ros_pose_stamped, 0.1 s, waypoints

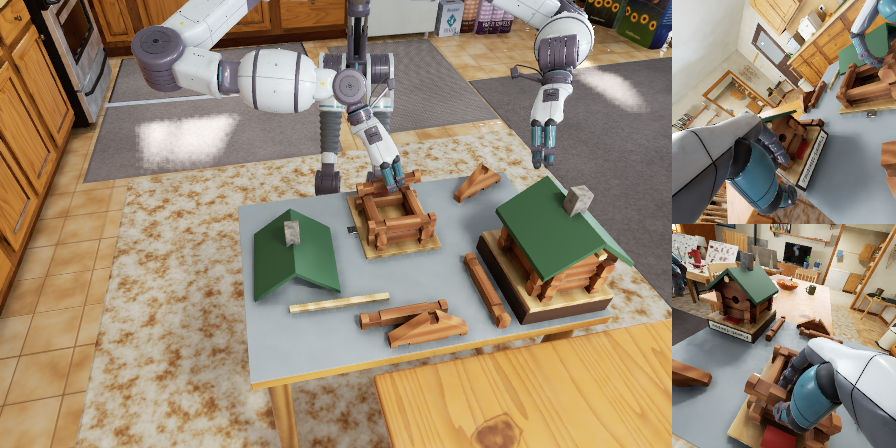R 554 88 102, -13 31 -94, 97 25 -5, 18, tips 21 40 153, 30 79 154, 6 79 154. L 555 442 173, 31 14 -94, -89 38 -24, 36, tips 22 -30 153, 30 -86 154, 5 -86 154. Base. Camera 1473 -38 823, -72 -2 -69, -2 100 0
right_pose: {position: {x: 0.5538, y: 0.0880, z: 0.1019}, orientation: {x: -0.607, y: -0.776, z: -0.084, w: 0.150}}
right_gripper: {position: 0.0180}
right_thumb: {thumb_x: 0.0213, thumb_y: 0.0403, thumb_z: 0.1528}
right_index: {index_x: 0.0296, index_y: 0.0786, index_z: 0.1544}
right_middle: {middle_x: 0.0058, middle_y: 0.0787, middle_z: 0.1545}
left_pose: {position: {x: 0.5552, y: 0.4424, z: 0.1733}, orientation: {x: -0.554, y: 0.814, z: -0.029, w: 0.172}}
left_gripper: {position: 0.0358}
left_thumb: {thumb_x: 0.0216, thumb_y: -0.0299, thumb_z: 0.1534}
left_index: {index_x: 0.0296, index_y: -0.0860, index_z: 0.1543}
left_middle: {middle_x: 0.0053, middle_y: -0.0862, middle_z: 0.1539}
base: {forward: 0.0000, left: 0.0000, turn_left: 0.000}

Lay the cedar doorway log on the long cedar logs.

right_pose: {position: {x: 0.5537, y: 0.0878, z: 0.1028}, orientation: {x: -0.607, y: -0.776, z: -0.084, w: 0.149}}
right_gripper: {position: 0.0034}
right_thumb: {thumb_x: 0.0243, thumb_y: 0.0672, thumb_z: 0.1428}
right_index: {index_x: 0.0294, index_y: 0.0594, index_z: 0.1473}
right_middle: {middle_x: 0.0063, middle_y: 0.0687, middle_z: 0.1505}
left_pose: {position: {x: 0.5550, y: 0.4428, z: 0.1733}, orientation: {x: -0.554, y: 0.814, z: -0.029, w: 0.172}}
left_gripper: {position: 0.0367}
left_thumb: {thumb_x: 0.0218, thumb_y: -0.0299, thumb_z: 0.1535}
left_index: {index_x: 0.0296, index_y: -0.0867, index_z: 0.1543}
left_middle: {middle_x: 0.0053, middle_y: -0.0861, middle_z: 0.1539}
base: {forward: 0.0000, left: 0.0005, turn_left: 0.000}
